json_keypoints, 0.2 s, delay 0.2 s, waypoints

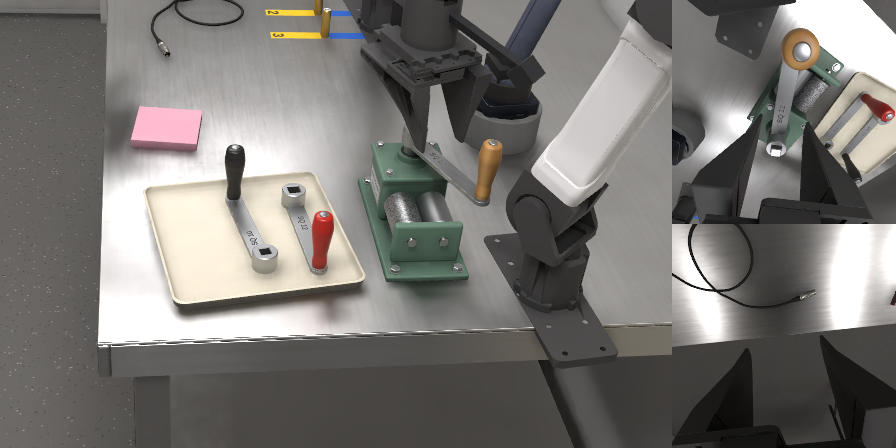R 399 -296 126, -1 5 -100, -1 100 5, 75. L 154 183 123, -1 -1 -100, 96 27 -1, 46. Camera 555 1083 719, -25 -76 -59, -96 25 9
{"right": {"points": [399.8, -301.8, 246.0, 399.3, -343.1, 123.7, 398.8, -248.2, 128.6]}, "left": {"points": [155.4, 184.3, 243.3, 186.0, 192.3, 123.0, 122.5, 174.7, 123.7]}}

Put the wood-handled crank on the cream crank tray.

{"left": {"points": [152.8, 186.6, 233.0, 176.2, 193.3, 112.7, 126.3, 179.6, 113.4]}}
